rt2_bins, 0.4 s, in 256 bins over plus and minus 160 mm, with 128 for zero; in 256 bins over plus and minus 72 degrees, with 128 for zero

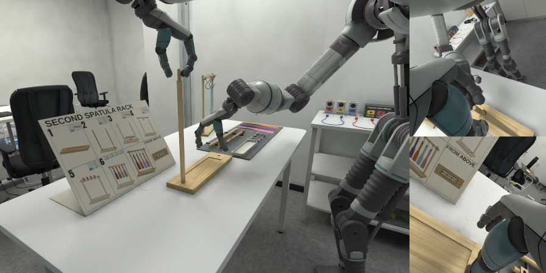R 656 174 80, -2 1 -100, 97 -22 -2, 104, tips 22 -4 153, 29 119 155, 6 123 154. L 702 412 394, 0 -2 -100, 74 68 -1, 29, tips 21 -33 153, 34 -83 154, 9 -83 154. Base. Camera 420 1089 420, 27 -91 -30, -96 -28 -1

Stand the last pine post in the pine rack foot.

0 134 60 139 129 133 127 84 128 133 128 128 117 128 128 117 128 128 129 164 128 128 128 193 128 128 128 128 128 128 128 128 128 128 128 128
